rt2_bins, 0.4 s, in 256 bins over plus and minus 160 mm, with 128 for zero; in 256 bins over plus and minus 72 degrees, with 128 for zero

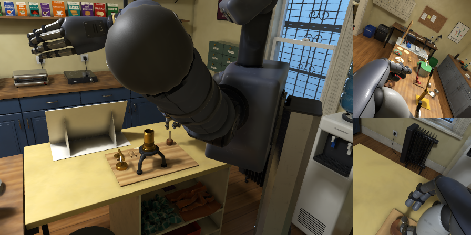R 519 -458 125, 30 -16 -94, -46 -89 0, 28, tips 15 25 125, 23 68 125, 6 68 125, -10 40 66, -21 39 60. L 435 308 681, 92 -14 -37, -19 -98 -9, 96, tips 15 12 123, 21 -106 124, 4 -106 125, -13 -107 122, -28 -104 102. Base. Camera -84 744 760, 39 -83 -39, -89 -45 4

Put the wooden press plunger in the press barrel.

0 131 128 117 128 128 128 180 128 128 128 128 128 128 128 128 128 128 128 128 128 128 128 128 128 128 128 128 128 0 128 128 128 128 128 128 128 128 128 128 128 128 128 128 128 128 128 128
